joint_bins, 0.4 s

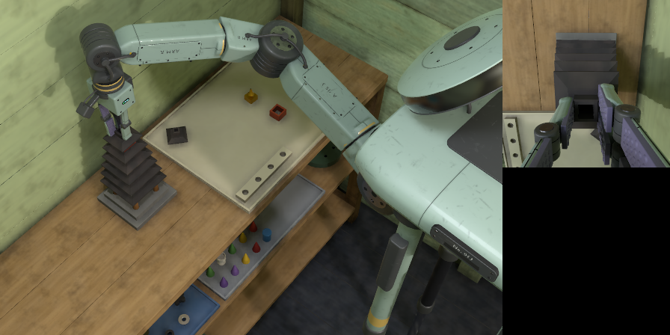R joints 5 112 -84 67 -71 104 -30, 733 307 1021, 0 0 -100, 99 10 0, 21. Torso joints 612. Base. Camera -179 793 2247, 42 -41 -81, -70 -71 -1

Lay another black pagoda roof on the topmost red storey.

128 128 128 129 128 128 128 71 128 128 128 128
